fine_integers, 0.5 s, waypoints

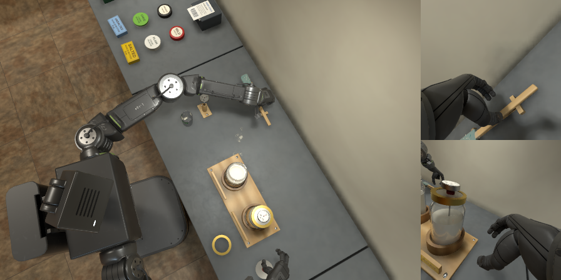R 525 -336 942, 5 42 -90, 96 23 16, 47, tips 13 10 104, 19 69 105, 5 69 105, -9 34 56, -18 33 50. L 732 242 876, -1 7 -100, -99 -12 0, 32, tips 12 -17 105, 20 -61 105, 5 -61 105, -8 -34 55, -18 -33 50. Base. Camera 353 -159 2009, 9 27 -96, 95 -31 0
52463,-33585,94245,-17395,-22808,-5541,4672,1270,973,10401,1949,6906,10516,496,6904,10528,-864,3377,5560,-1802,3266,4993,73223,24197,87564,-23159,20464,841,3205,1243,-1655,10470,1953,-6112,10535,530,-6128,10534,-827,-3385,5520,-1777,-3281,4976,0,0,0

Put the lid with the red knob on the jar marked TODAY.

50389,-39057,86282,-13651,-28274,-62,4685,1281,937,10401,1946,6926,10516,492,6925,10531,-868,3386,5569,-1771,3265,4999,73216,24207,87555,-23162,20465,844,3113,1258,-1724,10470,1938,-6035,10535,534,-6135,10531,-829,-3388,5449,-1754,-3274,4980,-14,10,0
